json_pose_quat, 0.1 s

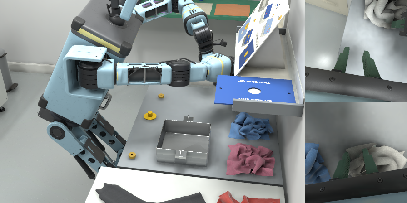R 648 42 25, 14 5 -99, -32 95 0, 30. L 536 172 111, 30 0 -95, 0 -100 0, 31. Base. Camera 498 -1561 1041, -13 84 -53, 99 13 -2
{"right": {"position": [0.648, 0.042, 0.025], "rotation": [0.075, -0.163, 0.984, 0.013], "gripper": 0.030}, "left": {"position": [0.536, 0.172, 0.111], "rotation": [0.001, 0.988, 0.002, 0.153], "gripper": 0.031}, "base": [0.000, 0.000, 0.000]}

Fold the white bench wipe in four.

{"right": {"position": [0.651, 0.044, 0.021], "rotation": [0.075, -0.164, 0.984, 0.013]}}
